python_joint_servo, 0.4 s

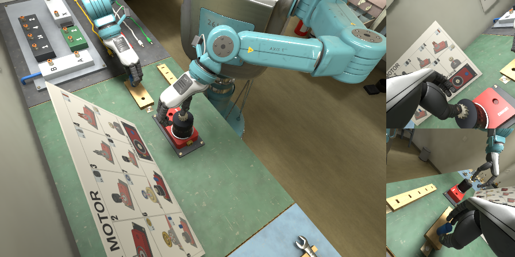R joints 46 56 -28 124 83 -78 -15, 434 -209 57, 0 0 -100, 43 90 0, 34, tips 15 22 124, 21 71 126, 4 71 125. L joints 110 24 -94 98 72 -63 49, 560 14 129, 0 0 -100, -86 51 0, 29, tips 15 -25 124, 24 -69 126, 7 -69 125. Torso joints 239. Base. Camera 879 171 621, -52 -17 -84, -42 91 8
right.servo_j([0.809, 0.985, -0.497, 2.162, 1.443, -1.368, -0.264])
right.gripper.move(0.034)
right.move_thumb(0.015, 0.022, 0.124)
right.move_index(0.021, 0.071, 0.126)
right.move_middle(0.004, 0.071, 0.125)
left.servo_j([1.927, 0.421, -1.633, 1.703, 1.251, -1.104, 0.862])
left.gripper.move(0.029)
left.move_thumb(0.015, -0.025, 0.124)
left.move_index(0.024, -0.069, 0.126)
left.move_middle(0.007, -0.069, 0.125)
torso.move(0.239)
base.move(0.000, 0.000, 0.000)

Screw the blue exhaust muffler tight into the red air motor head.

right.servo_j([0.810, 0.984, -0.498, 2.160, 1.443, -1.369, -0.264])
right.gripper.move(0.019)
right.move_thumb(0.015, 0.029, 0.124)
right.move_index(0.021, 0.061, 0.126)
right.move_middle(0.004, 0.063, 0.125)
left.servo_j([1.922, 0.422, -1.636, 1.704, 1.245, -1.100, 0.865])
left.move_thumb(0.016, -0.026, 0.124)
left.move_middle(0.006, -0.069, 0.125)
